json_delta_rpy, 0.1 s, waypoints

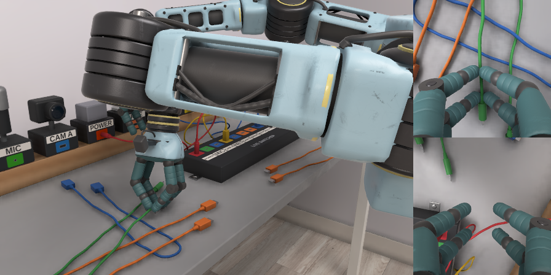R 597 -56 111, 0 0 -100, 100 9 0, 25, tips 19 -20 131, 19 21 131, -19 21 131, -19 -21 131. L 472 85 23, -5 29 -96, 99 16 0, 0, tips 18 4 129, 19 -10 131, -19 -9 129, -19 9 129. Base. Camera 74 603 369, 46 -83 -32, -87 -49 0

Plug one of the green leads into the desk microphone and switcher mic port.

{"right": {"position": {"x": 0.1, "y": 0.2, "z": -0.1}, "rotation": {"roll": 0.0, "pitch": 0.0, "yaw": 0.4}, "grip": 0.23, "thumb": {"thumb_x": 0.0, "thumb_y": -0.4, "thumb_z": 0.3}, "index": {"index_x": 0.0, "index_y": 0.6, "index_z": 0.0}, "middle": {"middle_x": 0.0, "middle_y": 0.5, "middle_z": 0.3}, "ring": {"ring_x": 0.0, "ring_y": 0.2, "ring_z": 0.0}}, "left": {"position": {"x": 0.6, "y": -0.3, "z": -0.2}, "rotation": {"roll": -0.2, "pitch": -0.1, "yaw": 0.0}, "thumb": {"thumb_x": 0.0, "thumb_y": -3.2, "thumb_z": -1.2}, "index": {"index_x": 0.0, "index_y": 7.9, "index_z": -3.2}, "middle": {"middle_x": 0.0, "middle_y": 16.5, "middle_z": -8.2}, "ring": {"ring_x": 0.0, "ring_y": -14.9, "ring_z": -7.1}}, "base": {"forward": 0.4, "left": 0.7, "turn_left": -0.1}}
